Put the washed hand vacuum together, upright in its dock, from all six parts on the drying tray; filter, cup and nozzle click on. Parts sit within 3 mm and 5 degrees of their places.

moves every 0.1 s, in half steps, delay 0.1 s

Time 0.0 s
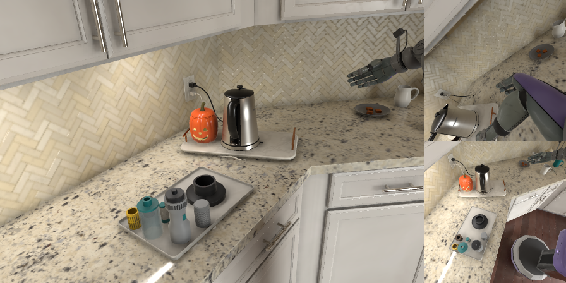C526 R620579526408535515528535589093t515490622i521603619m504605623r487605619l472601598e655563469

hold
R491502492t500504500i500497501m500496500r500496500l500498501
R478506483t500507500i500494502m500493500r500493500l500495503
R455510469t500510500i500491503m500490500r500490500l500493504
R436516455t500510500i500490503m500489500r500490500l500494503
R421520444501496498500t500502500i500499500m500499500r500495500
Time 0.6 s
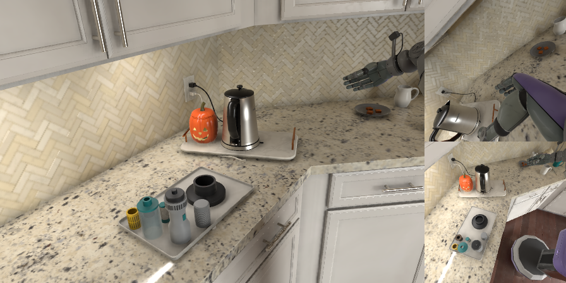C526 R613581522408535515528535589083t515499622i521596621m504597623r488597620l472596602e651564465

R415522442503492500500t501514500i500493501m500496500r500495500l501495502
R413522442506484500500t500501500i500498500m500498500r500500499l500499500
R414524443507478498500t500503500i500496501m500495500r500497500l500497501
R416524445510472495500t500506500i500494501
R417522446511468496500t501523497i499485501m500494499
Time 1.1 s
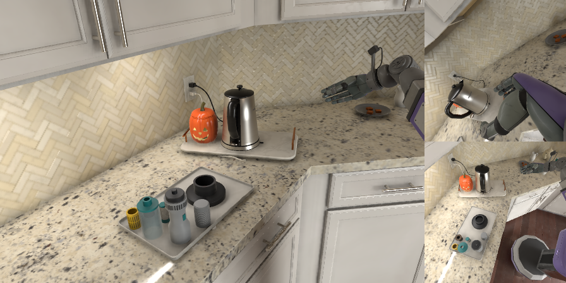C526 R591587506407536506518531593070t515506622i521590623m504591623r488591619l472591603e635571453

R419520447511466496500t500499500i500501500m500499500l500503499
R420522448511464496500i500505499l500499500
R420522448512464495500l500499500
R422520450514464496500
R424518450514464496500i500501500
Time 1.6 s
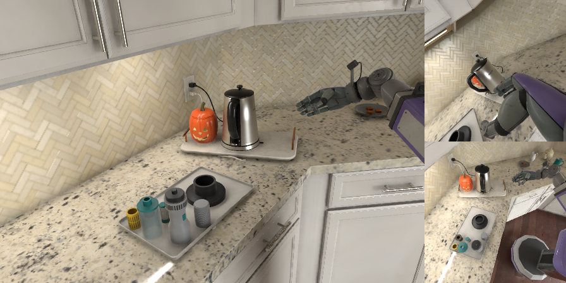C526 R569593492411541482489520597067t515507622i521588623m504589623r488590620l472590604e623577449

R424520450511464496500
R420520448511464496500
R419520450513464498500
R416520447514464496500
R414520446512466495500
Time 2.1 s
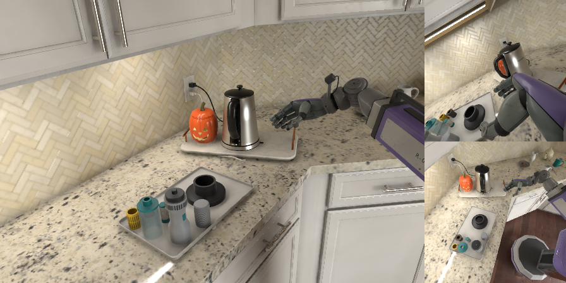C526 R548599477421547459459510591068t515506622i521589623m504589623r488590620l472590604e609581449

R411522443512466495500
R411522443511468496500
R413522445510470498500
R414520443510472498500
R413520442510476498500
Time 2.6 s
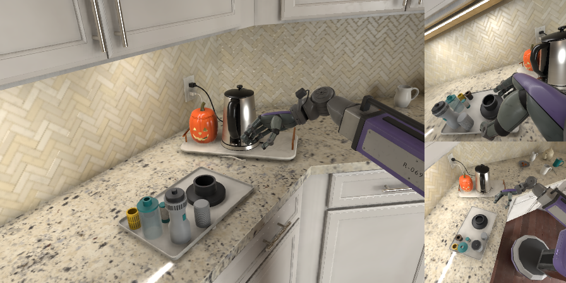C526 R525606462437554444435503576068t515506622i521589623m504589623r488590620l472590604e590584448

R413522442508478497500
R414522443507482498500
R413522442506486500500
R417522446503490500500
R424522450
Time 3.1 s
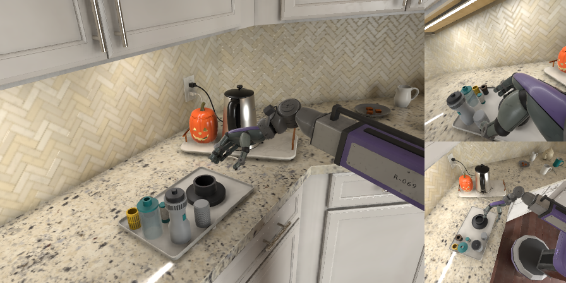C526 R502612446448559438423500564068t515506622i521589623m504589623r488590620l472590604e569588442

R436520455
R449516461502500501500
R464512471
R477510480
R486506488
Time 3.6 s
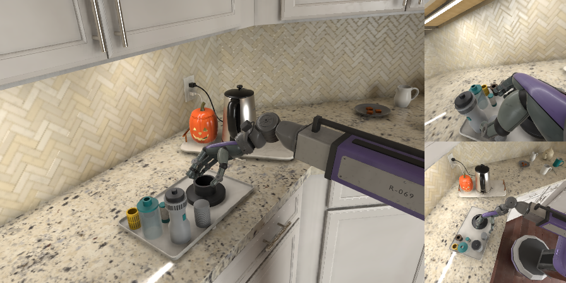C526 R488617436450560438422500563068t515506622i521589623m504589623r488590620l472590604e555592434

hold
hold
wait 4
R506496500
hold
hold
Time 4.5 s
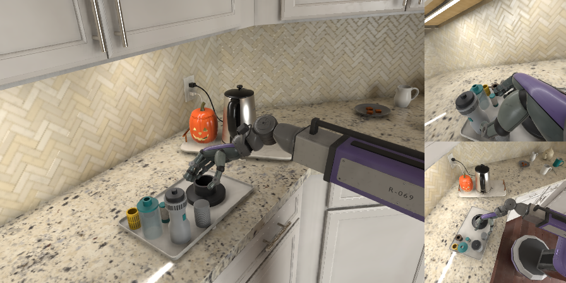C526 R487618435449560438422500563068t515506622i521589623m504589623r488590620l472590604e553593433

hold
R492506491t500503500i500496501m500498500r500499500l500506498
R483518480t500504500m500499500r500496500l500503499
R471530466t500512499i500492501m500497500r500495500l500499501
R462538459t500500499i500501500m500499500r500500499l500502499
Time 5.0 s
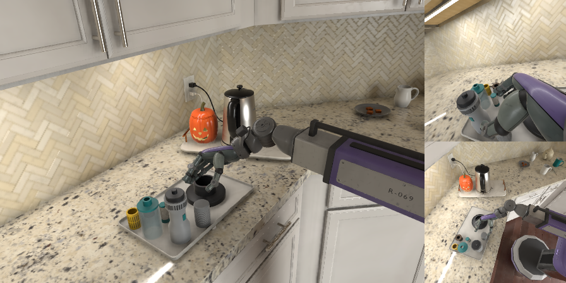C526 R485619433449560438422500563064t515508622i521586623m504588623r488588620l472594602e552594431

R460538457t500501500i500499500m500496500r500499500l501500500
R465536461t501512498i500496500m500495499r500499500l500498501
R474530466t502531493i499484500m500491499l500493503
R478522473t500496500i500503499m500499500l500499500
R486514480t499492502i500505500m500499501r500498500l500499500
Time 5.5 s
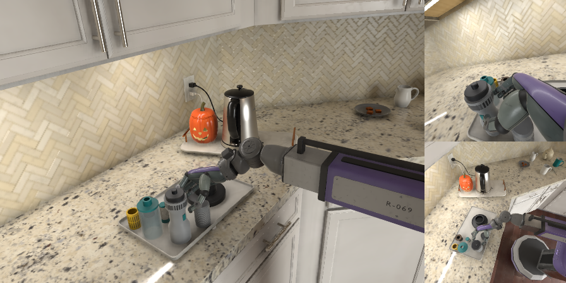C526 R475629423449560438422500563041t516525620i521578624m504582622r488585619l472590604e544602423

R491510486t499481503i501507499m500503500l500496501
Ri500502500m500503500r499500500l500496501
R501500498t500495500r500501500l500496501
Rl501498501
Rl501498501
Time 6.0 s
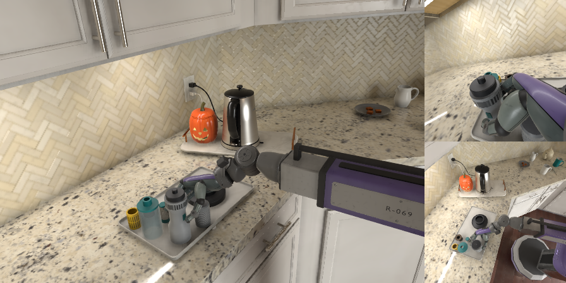C526 R472632420449560438422500563059t515511622i521584623m504584623r487584619l472586605e542604421

hold
Rl500501500
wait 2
Rt500504500i500501500m500497500r500497500l500496501
Rt500505500i500500499m500495500r500495500
Rm500495500l500496501
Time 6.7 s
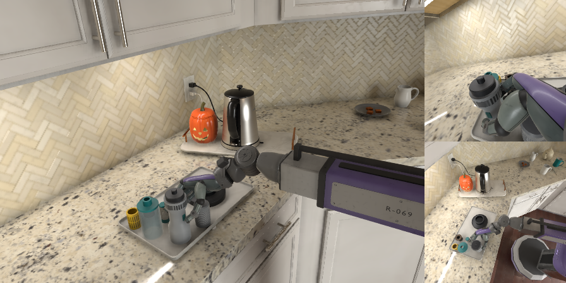C526 R472632419449560438422500563056t515512622i521584623m504583623r488583619l473583606e542604421

Rt500503500i500499500m500495500r500495500l500496501
Ri500496500m500495500r500495500l500496501
Ri500493500m500495500r500495500l500496501
Rt500502500i500497500m500495500r500495500l500495501
Rt500502500i500496500m500495500r500495500l500495501
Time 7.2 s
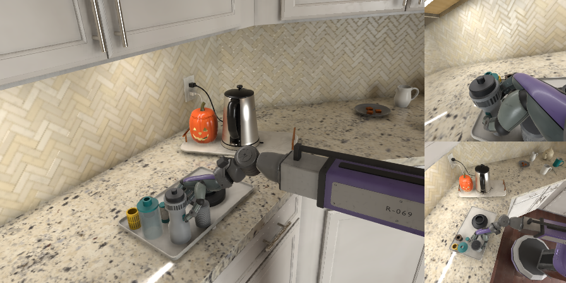C526 R472632419449560438422500563047t515516622i521580623m504576623r488576620l473578607e542604421

Rt500503500i500495500m500501500r500495500l500495500
Rt500503500i500496500m500501500r500495500l500496500
Rt500505500i500495500r500495500l500496500
Rt500502500i500499500m500499500r500499500l500499500
Rt500511497i500494499m500496499l500501500
Rt501521494i500489498m500493498
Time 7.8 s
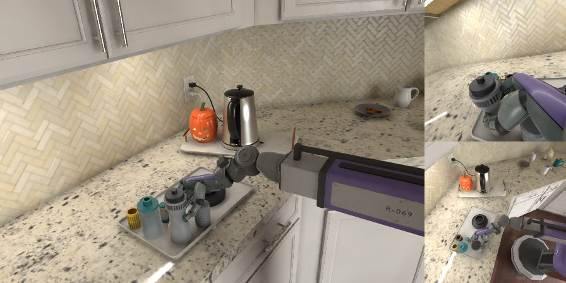C526 R472632420449560438422500563041t515519623i521575623m504575623r488569620l473570608e542604421

Rt502526492i500485498m500492498r500498499
Rr500497499
Rt502525492i499485498m500491498r500495499l500499500
Rr500496499
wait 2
R503480503
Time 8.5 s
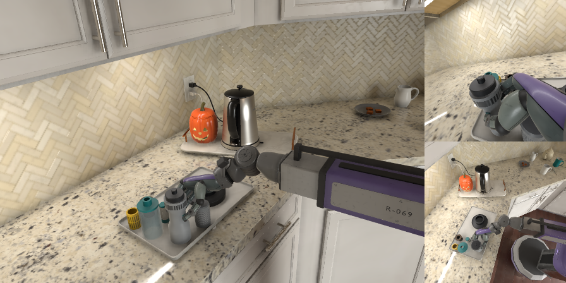C526 R472632419449560438422500563038t515521622i520574623m503574623r487568619l473570608e542604420

R503462505498502499500
R504438514498510499500
R504424520500518500500
R503426524499526502500
R503438527499534502500
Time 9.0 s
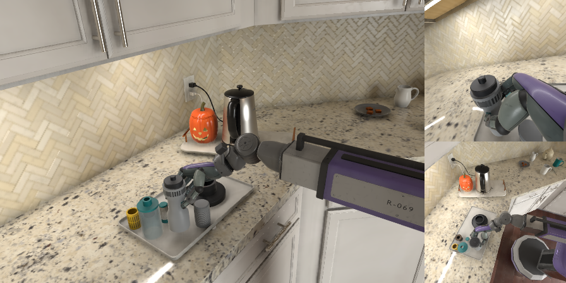C526 R472622422446560441427501568038t515521622i520574623m503574623r487567619l473570608e542595420

R508450536500536500500
R516460549502536501500
R526470568500534503500
R535482581499532502500
R543494591500526500500t504525492i500484497r500499500
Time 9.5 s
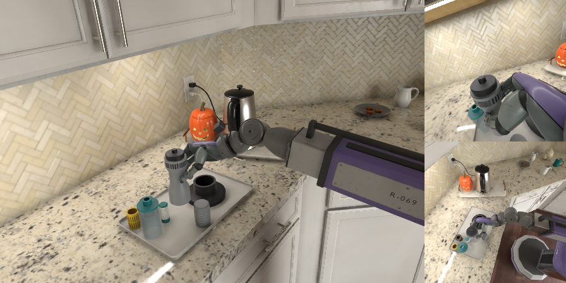C526 R474610432431560458449501586038t515521622i520574623m503574623r487567619l473570608e546586417

R546504591500520500500
R545512585500512500500
R543518578500508500500
R537518564
R529516549
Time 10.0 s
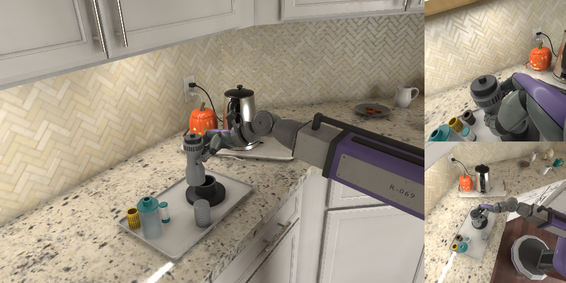C526 R485612458425559471465501594038t515521622i520574623m503574623r487567619l473570608e553588430

R522514533
R515510519
R509504508
hold
hold
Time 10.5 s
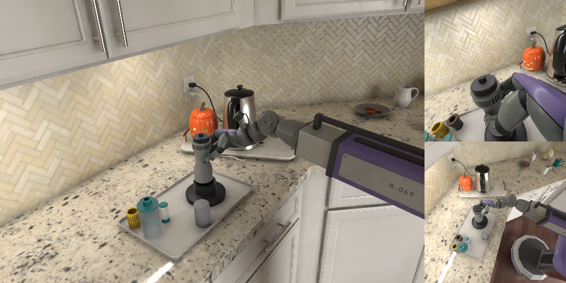C526 R489616466425559472466501594038t515521622i520574623m503574623r487567619l473570608e556591437

hold
hold
R504502498504500498500
R504506498507500495500
R504506498505500497500
R503504500
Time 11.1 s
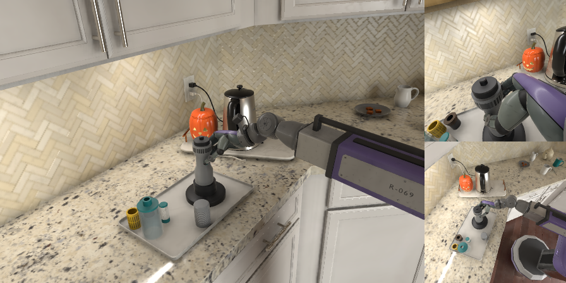C526 R489617466426561473466500594038t516521622i520574623m503574623r487567619l473570608e556592436

R500506500t502516495i500487497m501494499r500498500l500498500
R496510499t501504500i501497500m500498500r500499500l500496500
Rt500494504i501502501m500500501l500495500
Rt500486507i501505502m500501501r500501500l500495500
Rt500486507i500502501m500499501l500496500
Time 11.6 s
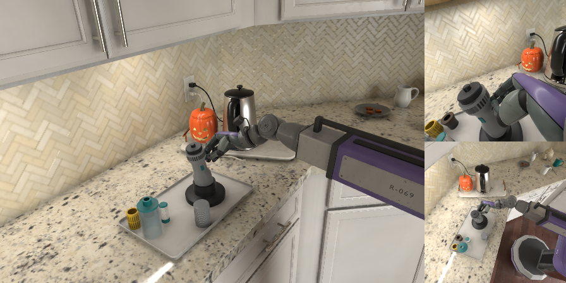C526 R490619467426562474466499594000t515548613i521561621m504564621r487565619l472566608e556593436

R498502493t501488506i500500501l500497500
Rt501490506i500497500m500497500l500498500
R495502493t501492505i500496499l500498500
Rt501493505i500496499m500497500l500498500
R495502493t501492505l500498500
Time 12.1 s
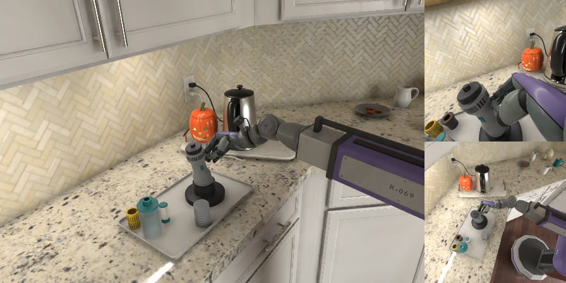C526 R490619466426562474466499594000t515549614i521560622m504562622r487566619l472561608e556593436

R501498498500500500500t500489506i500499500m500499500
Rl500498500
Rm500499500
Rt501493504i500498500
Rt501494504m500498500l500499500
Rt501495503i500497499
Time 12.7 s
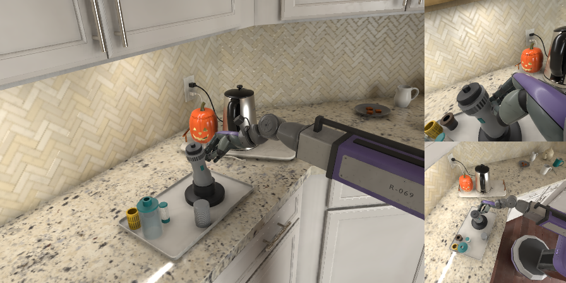C526 R490619467425562475467498594000t515547615i521559622m504559622r487566619l472559608e557593436

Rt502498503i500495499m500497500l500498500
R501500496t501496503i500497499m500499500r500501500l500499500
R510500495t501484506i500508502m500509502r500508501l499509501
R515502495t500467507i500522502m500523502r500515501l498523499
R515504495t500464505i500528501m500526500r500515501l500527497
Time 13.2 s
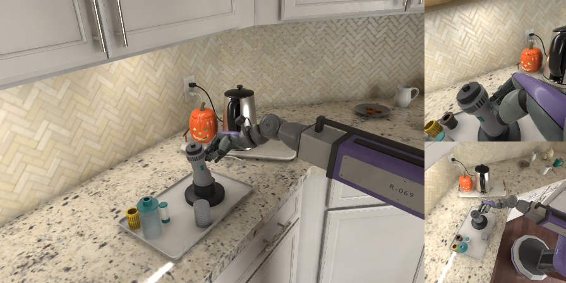C526 R492619467425562475467498594004t515543618i521561623m504562623r487571619l471562608e557593436

R511506496t500470501r500514500l501517498
R510504498t500485499m500510499l502509498
Rt500494500l501505498
Rt500499500
R503498500
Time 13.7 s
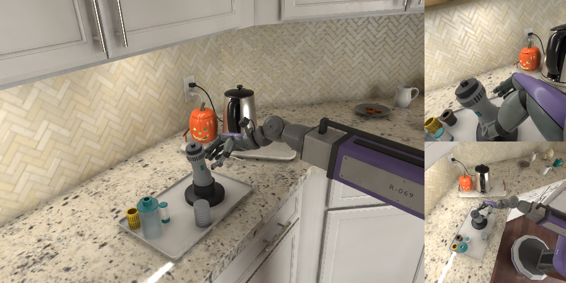C526 R493620466426562474466498594064t515508622i521586623m504586623r487587620l472587605e560594435

hold
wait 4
R493500496504500495500
R483502493508500491500
R474502490511502488500
R472500489508502488500
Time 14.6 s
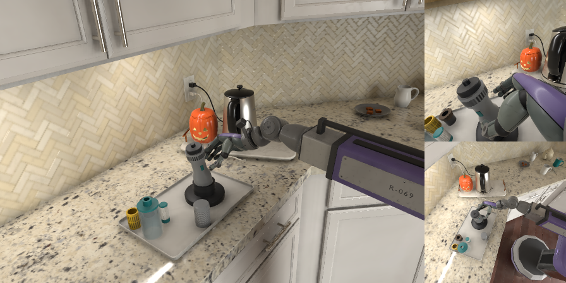C526 R492620465428565476466497594064t515508622i521587623m504587623r487587620l473588605e557593434

R477500490505502491500
R483502493504500495500
R488502495
R494500498
hold
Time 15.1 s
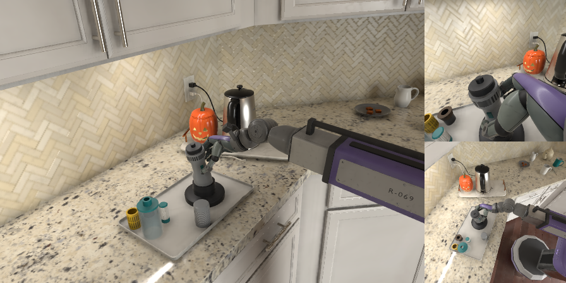C526 R486622463432571480467495594064t515508622i521587623m504587623r487587620l473588605e550592432

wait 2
Rt500503500i500499500m500496500r500498500l500497501
Rt500504500i500497500m500495500r500496500l500496501
Rt500504500i500498500m500495500l500496501
Rt500503500i500497500m500495500r500496500l500497501
Rt500502500i500497500m500495500r500496500l500499500
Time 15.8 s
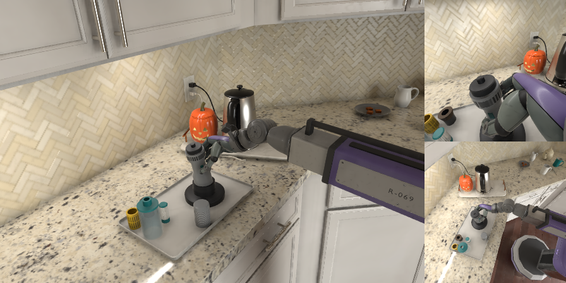C526 R485622463432570480467495594057t515512622i521584623m504582623r487584620l473584606e550592431

Rt500502500m500495500r500496500l500499500
Rt500502500i500498500m500495500r500495500l500496501
Rt500503500i500497500m500495500r500495500l500497501
Rt500503500m500495500r500495500l500499500
Rt500503500m500498500r500494500l500497501
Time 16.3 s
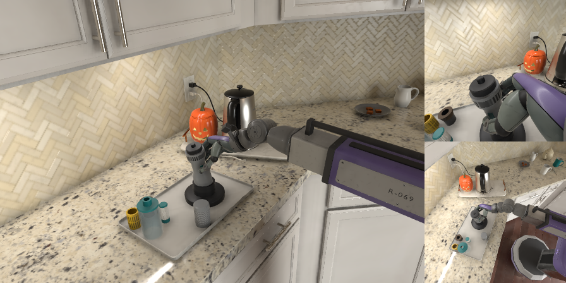C526 R485622463432570480467495594048t515515622i521581623m504575623r487578620l472580607e550592431

Rt500503500i500498500m500500499r500494500l500495501
Rt500503500i500498500r500494500
Rt500504500i500497500r500494500l500495501
Rt500499500i500495500r500499500l500495500
Ri500493500m500501501l500495500
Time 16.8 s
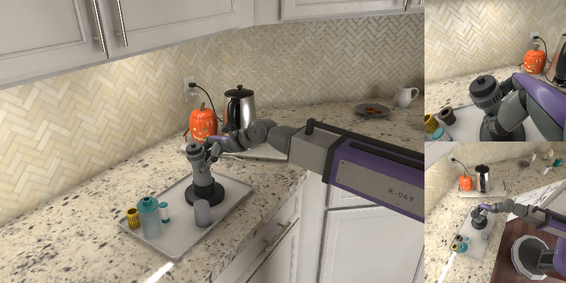C526 R485622463432570480467495594043t515518622i521577623m504575622r487571620l472575608e550592431

Ri500492500l500496500
Rt500502500i500497500r500497499l500499500
Rt501512498i500493499m500497499
Rt502522495i499488498m500494499r500496499
Rt502528492i499484497m500493498r500496499
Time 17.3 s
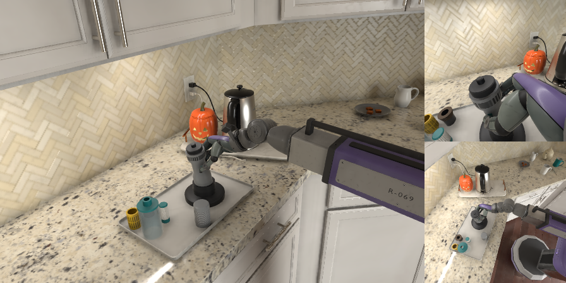C526 R485622463432570480467495594040t515518622i521572623m504574623r487570620l472570608e550592432

Rt502526492i499484496
Rt502527492i500481496m500492498r501495499l500498500
hold
Rl500498500
Ri499482496
R504498501497500503500
R507496504495500506500
R510496506492500512500
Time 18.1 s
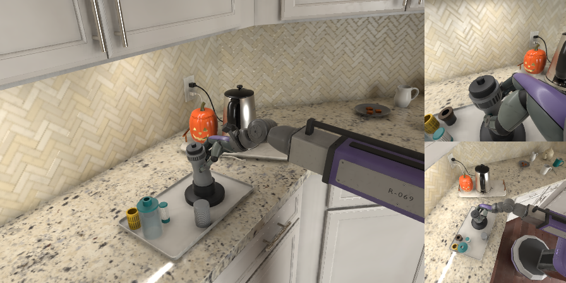C526 R485622463431569479467496594038t515519622i522571623m504573623r488570619l472568608e550592432

R512496508490500515500
R513496509490500515500
R512496508491500513500
R509496505492500509500t503528491m501494498
R506496502496500505500
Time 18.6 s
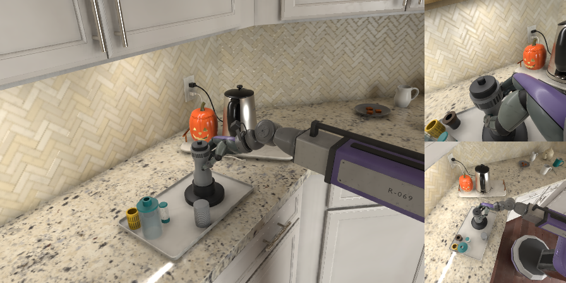C526 R487621465424559473467500594038t515519622i521571623m504573623r488569619l472568608e555596435

hold
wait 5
R504494498
hold
hold
Rt504528491r500497499
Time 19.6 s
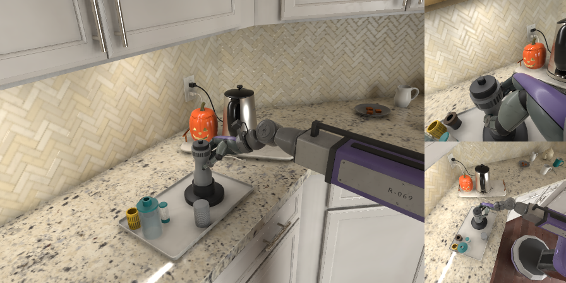C526 R488621465423558473467500594038t515519622i521571623m504573622r488569619l472568608e555596436

hold
R503498500
R503506500
R503516500
R504522498
R504520498
R503512500
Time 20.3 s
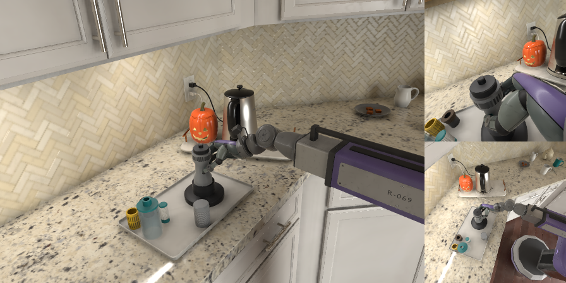C526 R488626465423558473467500594038t515519622i521571623m504573622r488569619l472568608e555599436

R503506500
hold
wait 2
R504498501t502515497i499491499m500497500r500499500
R506498500t499500500i499500500m499500500r500499500
R506498500t500499500i500501500m500501500r500501500l500501500
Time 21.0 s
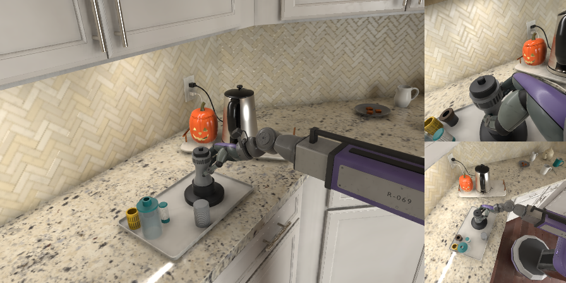C526 R488627465423558473467500594038t515519622i521572623m504573623r488569619l472568608e555601436

hold
R504498501t500500499i501500500m501501500r500501500l500502500
R509496502t500499500i500500499m500501500r500502500l500502500
R520488507t500495500i500504500m500505500r500505500l500505500
R532474512t500494500i499510499m500508500r500511500l501509499
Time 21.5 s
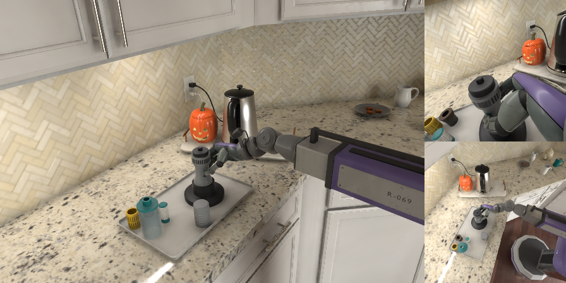C526 R488627466423558473467500594043t515517622i522574623m504575623r488571619l472570608e556601436

R541446514t500493500i499512500m500511500r500513500l501513498
R539420513500498500500i500507500m500507500l500512498
R526406501501494498500t500498500m500503500l499508498
R505400486503492497500
R479410466503490497500
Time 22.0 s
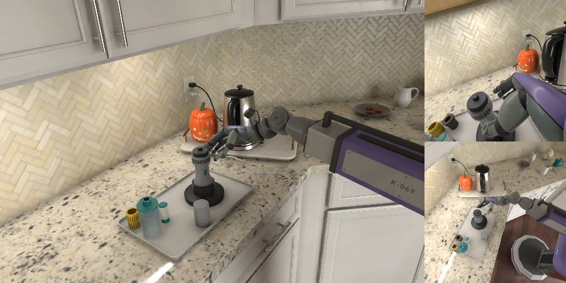C526 R496612468424559472465500594061t515509622i521586623m504586623r488585619l473585606e563588438

R457424449501488496500
R436448436501486496500
R426470430503486497500
R423496430503488497500
R422518431503490497500
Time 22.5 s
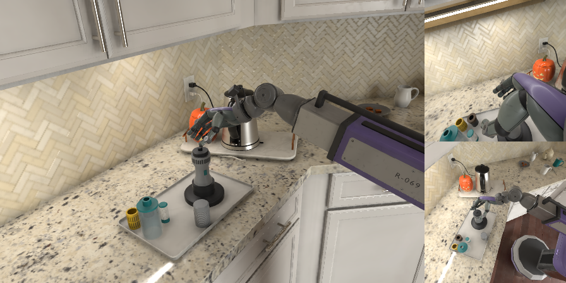C526 R486596456430563466457500590061t515510622i521585623m504586623r488585619l472586605e552573431

R427540438503490497500
R434558448501490498500
R447572464500492497500
R460578478501494498500
R475572489
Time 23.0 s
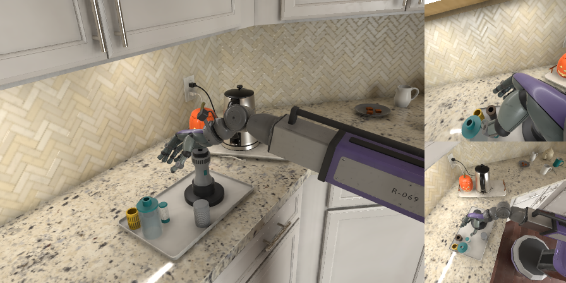C526 R465608439436566461448500585061t515510622i521585623m504586623r488585619l472586605e535582423

R487560497
R497542500
R500528500
R502512501
R502502501
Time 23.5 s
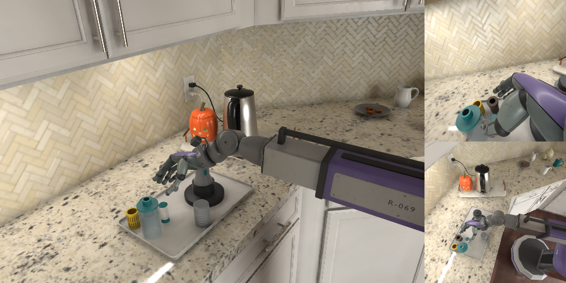C526 R461622438436566460447500585061t515510622i521585623m504586623r488585619l472586605e531594422

hold
hold
R503498500
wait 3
R501514498t500503500i500497500m500497500r500496500l500497501
R500534497t500505500i500496500m500495500r500495500l500496501
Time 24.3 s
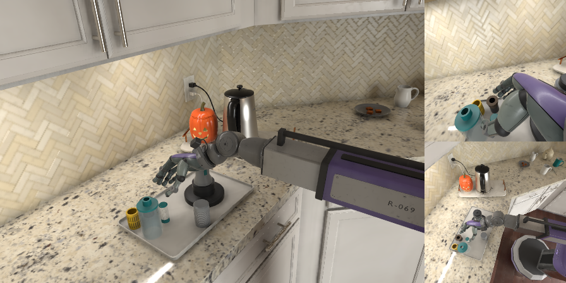C526 R461623438436566460447500585061t515510622i521585623m504586623r488585619l472586605e531594422

R498552499i500496500m500495500r500495500l500495501
R498560499498500499500i500496500m500495500r500496500l500496501
R497558497t499502500i500496500m500496500
R498546496i500496500
R501532498t500503500
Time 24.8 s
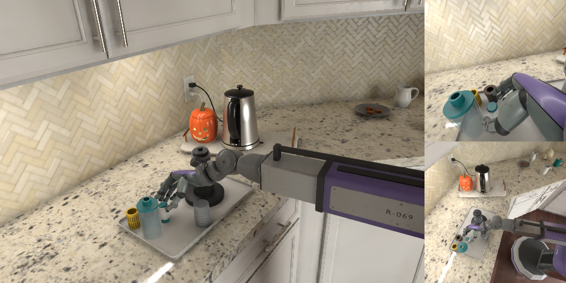C526 R460637438437566460447500585049t515515622i521579623m504578623r488579619l472580607e530605422

R501520498m500498500
R503510500t501514497i499493499m500496499
Rt500501500i499500500m499500500
R503498500i500502500m500501500
hold
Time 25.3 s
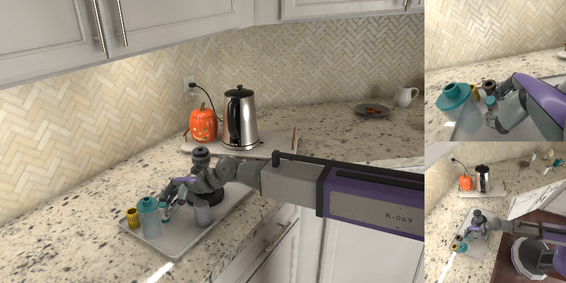C526 R460642437437566460447500585038t515522621i521575623m504576623r488578619l472580607e530610422

Rm500501500
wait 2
Rt500504500i500496500m500497500r500497500l500497501
Rt500505500i500495500m500495500r500495500l500495501
Rt500505500i500495500r500495500l500495501
Rt500504500i500495500m500495500r500495500l500495500
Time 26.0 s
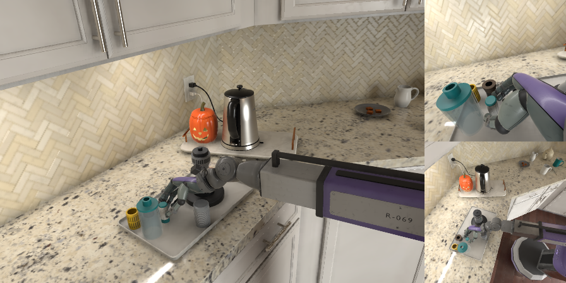C526 R460642437437566460447501585037t515522622i521574623m504574623r488575619l472576607e530609422

Rt500504500i500495500m500495500r500495500l500495500
Rt500504500i500495500m500495500r500495500l500495500
Rt500504500i500495500m500495500r500495500l500493500
Rt500504500i500495500m500495500r500495500l500494500
Rt500505500i500495500m500495500r500495500l500494500
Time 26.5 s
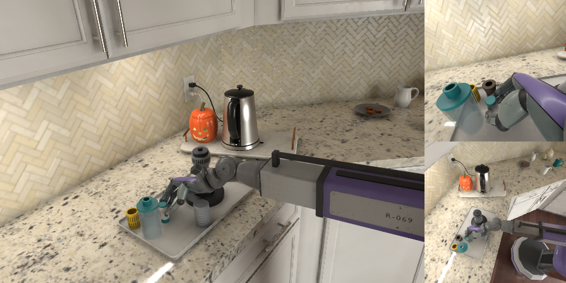C526 R460642437437566460447501585024t515527622i521566623m504566623r488567619l472568608e530609422

Rt500502500i500494499m500495500r500495500l500496500
Rt500502499i500498500m501500500r500495500l501495500
Rt500507497i500497499m500500499r500495500
Rt501512496i500496499m500499499
hold
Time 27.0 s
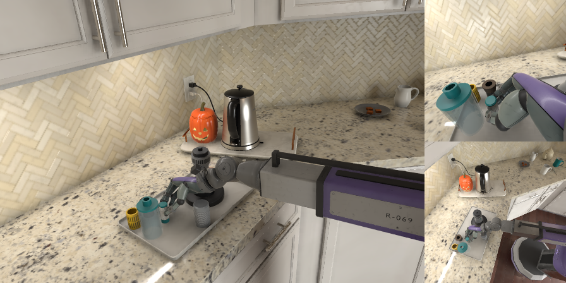C526 R460642437437566460447501585021t515529622i521564623m504564623r488559619l473560608e530609422

Rt501509498i499494499m500497499
Rt501508498
Ri499493499
hold
hold
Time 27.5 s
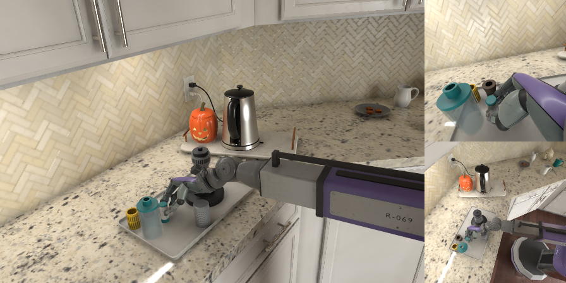C526 R459642437437566460447501585020t515530622i521565623m504564623r488558619l473560608e530609422

hold
hold
hold
R502500501
hold
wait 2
